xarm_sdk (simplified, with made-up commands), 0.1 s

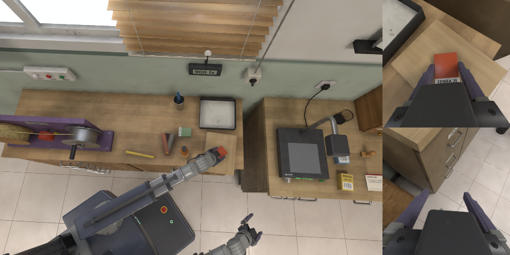R 607 -279 38, 63 -12 -77, -19 -98 0, 80. L 686 108 27, 58 2 -81, 4 -100 0, 53. Camera 437 32 1175, 17 24 -96, 81 -58 0
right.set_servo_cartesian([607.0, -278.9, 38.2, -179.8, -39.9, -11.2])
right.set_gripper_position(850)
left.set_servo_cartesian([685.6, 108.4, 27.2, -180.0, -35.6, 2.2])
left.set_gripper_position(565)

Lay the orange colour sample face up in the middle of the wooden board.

right.set_servo_cartesian([606.9, -278.8, 38.2, -179.8, -40.0, -11.2])
left.set_servo_cartesian([685.6, 108.4, 27.3, -180.0, -35.6, 2.2])
left.set_gripper_position(850)
